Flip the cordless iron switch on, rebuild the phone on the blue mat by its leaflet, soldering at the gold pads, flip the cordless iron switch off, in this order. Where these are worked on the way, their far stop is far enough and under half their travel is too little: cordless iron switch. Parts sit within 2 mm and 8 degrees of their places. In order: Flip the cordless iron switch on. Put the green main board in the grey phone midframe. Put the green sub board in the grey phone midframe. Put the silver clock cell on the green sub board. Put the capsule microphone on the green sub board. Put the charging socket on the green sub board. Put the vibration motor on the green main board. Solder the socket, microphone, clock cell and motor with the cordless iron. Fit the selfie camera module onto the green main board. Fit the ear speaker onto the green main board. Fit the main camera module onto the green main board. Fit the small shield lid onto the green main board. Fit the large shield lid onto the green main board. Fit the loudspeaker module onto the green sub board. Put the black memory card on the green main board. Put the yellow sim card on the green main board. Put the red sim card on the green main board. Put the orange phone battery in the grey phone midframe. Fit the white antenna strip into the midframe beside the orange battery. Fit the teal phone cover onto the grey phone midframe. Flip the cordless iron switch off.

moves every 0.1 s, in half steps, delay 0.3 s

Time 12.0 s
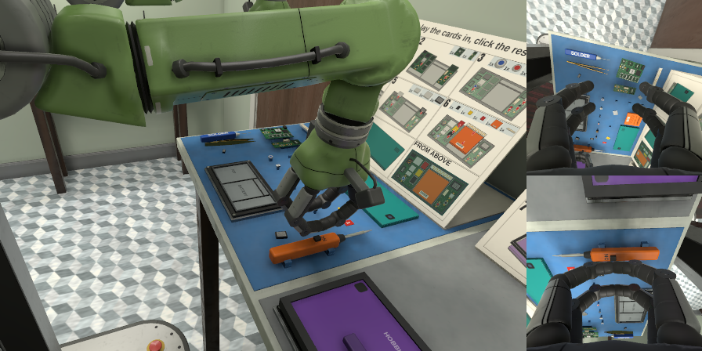C531 R519576345494598516408500461000t518494629i518504630m482505630r482495630e451512308 L502552428500600500584500554064t518543647i518463646m482464646r482536646e431510405

R570476488490498497500t500497500i500502500m500500499r500500499 L507526504t500489488i500510494m500510494r500490494
R592472473487500494500m500500499 L511538505498504499500t500492493i500510498m500510498r500490498
R596468458483500493500t500503498i500496497m500494496r500506496 L515546507499508498500i500511500m500511500r500489500
R578468448485500493500t500513491i500483486m500482485r500518485 L513550506497510497500t500496499i500505500m500505500r500495500
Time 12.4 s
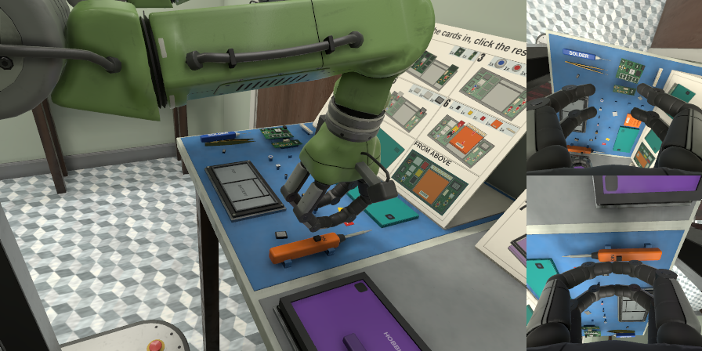C531 R523574345494599514408500461000t518492629i518504629m482506630r482494629e454511310 L502554428500600500584500554052t518536638i518469632m482469632r482531632e432511406

R553472447487500494500t500519485i500474476m500474474r500526475 L511548505497512497500t500494499i500505500m500505500r500495500
R530482457491500495500t500498503i500505504m500504503r500496503 L510548507497514497500t500493500
R517488472495500496500m500504503 L512548508495516494500
R506496487496500499500m500505503r500495503 L514548508493518494500t500496500
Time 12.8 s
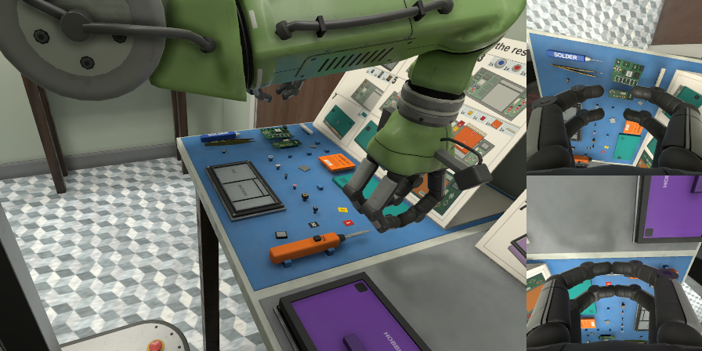C531 R542568337497600505408500461000t518492628i518503627m482506628r482495628e469508313 L506563429500600498587501550033t518528631i518480631m482480631r482520631e433514406

R501498496t500500501i500503501 L516546509493520494500t500500499i500501500m500501500r500499500
Rt500505495i500491492m500492493r500508493 L514540508495518496500t500497498i500506497m500506497r500494497
Rt500514488i500478481m500479482r500521482 L513530506495516496500t500498500i500499500m500499500r500501500
Rt500518483i500473473m500472473r500527474 L507518504497510497500i500499501r500501501
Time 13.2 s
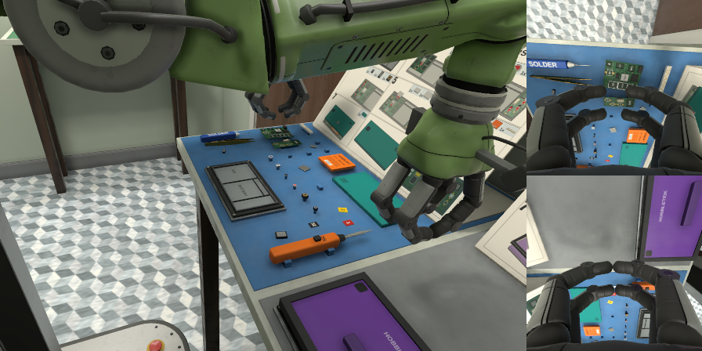C531 R547565330499600500408500461001t518490630i518507631m482509630r482491630e472507313 L509574431502600494592501540023t518521631i518482631m482482631r482518631e435516408

Rt500513489i500479482m500480483r500520483 L500512500t500499501m500497501r500503501
Rt500509493i500484487m500484489r500515489
Rt500505496i500489492m500490493r500510493 Li500499500
Rt500501498i500495496m500495497r500505497
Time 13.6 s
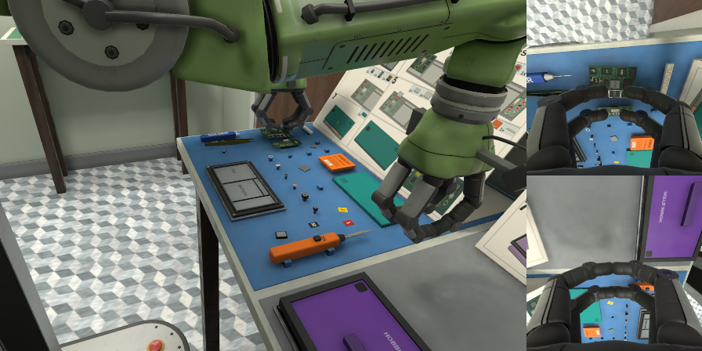C531 R547565330499600500408499461000t518494627i518504627m482506626r482494626e472507313 L512581432503599490596500529019t518518630i518483630m482483630r482517630e438517410

Rt500497501i500501500m500501501r500499501
Rt500495503i500506503m500505503r500495503 L498502501
L498506501
Rt500502499i500498498m500498498r500502498 L498512499
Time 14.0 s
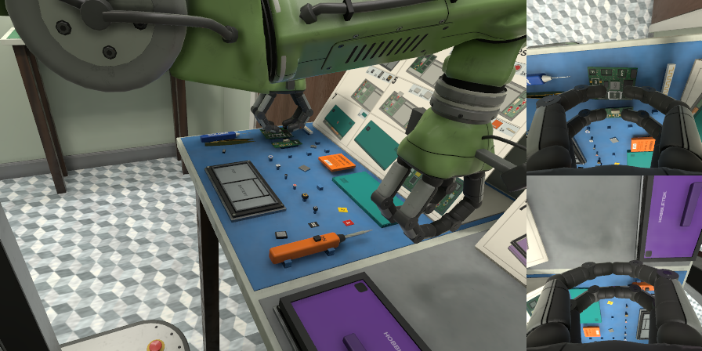C531 R547565330499600500408499461000t518493627i518504627m482506626r482494626e472507313 L512582432503599490596500529020t518518631i518482631m482482630r482518630e438517409

Rt500512491i500483487m500483487r500516488 L498510499
Rt500520485i500473476m500473477r500526477 L498506499
Ri500476479r500524480
Rt500513492i500480485m500480485r500520486
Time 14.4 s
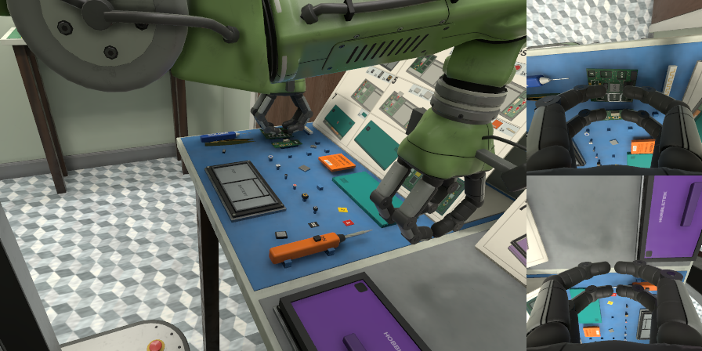C531 R547565330499600500408499461003t518489629i518508629m482509629r482491628e472507313 L512583432503599490596500529020t518518631i518482631m482482630r482518630e438517410

Rt500508495i500484489m500485490r500515490 L500498500t500497500i500503500m500502500r500497500
Rt500505497i500490493m500490494r500510494 Lt500495500i500505500m500505500r500495500
Rt500501499i500495497m500495497r500504498 L498500499t500495500i500505500
Rt500497501i500502500m500501500r500498501 Lt500496500i500505500m500505500r500495500
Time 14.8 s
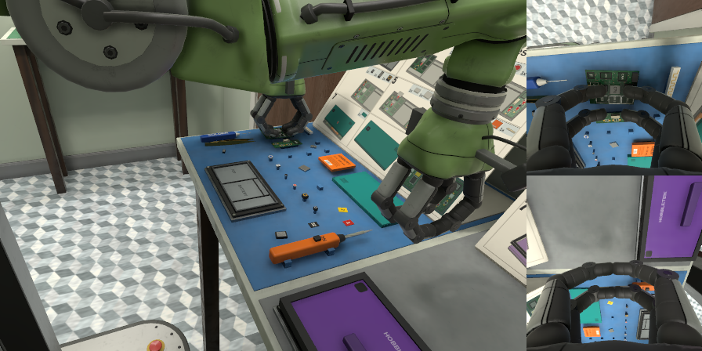C531 R547565330499600500408499461000t518494626i518504627m482506626r482494626e472507313 L512584432503599490596500529020t518518631i518482631m482482630r482518630e438518410

Rt500494503i500506503m500505503r500495503 Lt500497500i500505500m500505500r500495500
Rr500495503 Lt500497500i500505500m500505500r500495500
Rt500502499i500497499m500497499r500503499 Lt500502500i500500499m500505500r500495500
Rt500513492i500482487m500483488r500517488 Li500500499m500505500r500495500
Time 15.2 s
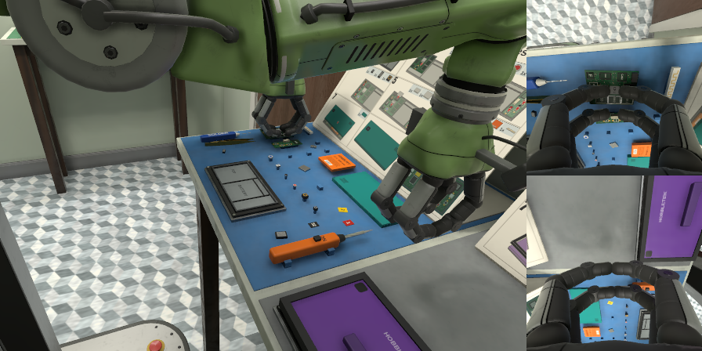C531 R547565330499600500408499461000t518491628i518505627m482507627r482493627e472507313 L512584432503599490596500529009t518512631i518487631m482488630r482512630e438518410

Rt500521485i500473476m500473477r500527477 Lm500505500r500495500
Ri500476479m500475478r500525478 Lt500496498i500506497m500503497r500497497
Rt500512491i500480483m500480484r500520484 Lt500494497i500508496m500505496r500495496
Rt500508494i500485488m500484489r500515489 Lt500494498i500507497
